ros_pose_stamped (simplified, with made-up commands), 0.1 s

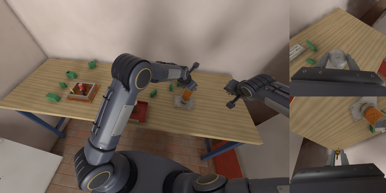R 535 -338 254, 59 -17 -79, 42 90 12, 16. L 607 -153 184, 44 -48 -76, -74 -67 -1, 57. Base. Camera 46 16 723, 60 15 -79, 23 -97 0
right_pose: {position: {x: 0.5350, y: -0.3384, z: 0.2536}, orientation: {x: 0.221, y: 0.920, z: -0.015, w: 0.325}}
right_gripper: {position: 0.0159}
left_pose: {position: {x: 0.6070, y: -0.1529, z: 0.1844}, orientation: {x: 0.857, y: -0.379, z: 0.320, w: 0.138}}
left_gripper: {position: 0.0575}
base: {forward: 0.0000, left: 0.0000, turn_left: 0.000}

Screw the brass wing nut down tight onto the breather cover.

right_pose: {position: {x: 0.5352, y: -0.3383, z: 0.2537}, orientation: {x: 0.221, y: 0.920, z: -0.016, w: 0.325}}
right_gripper: {position: 0.0000}
left_pose: {position: {x: 0.6070, y: -0.1525, z: 0.1825}, orientation: {x: 0.858, y: -0.379, z: 0.319, w: 0.138}}
left_gripper: {position: 0.0855}
base: {forward: -0.0002, left: 0.0001, turn_left: 0.000}
